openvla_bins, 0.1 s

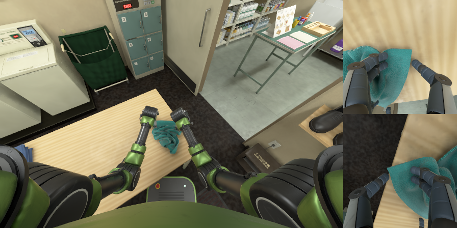R 72 89 930, -4 58 82, -55 67 -50, 46, tips 0 -32 145, 12 30 146, -12 31 146. L -130 66 944, 1 58 81, -11 -81 58, 50, tips 0 34 145, 12 -33 147, -12 -33 146. Base. Head 0 57. Camera 1656, 1 -53 -85

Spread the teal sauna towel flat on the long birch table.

128 128 128 128 128 128 92 128 128 128 128 128 128 128 128 128 128 128 128 128 128 128 102 128 128 128 128 128 128 128 128 128 128 128 128 128 128
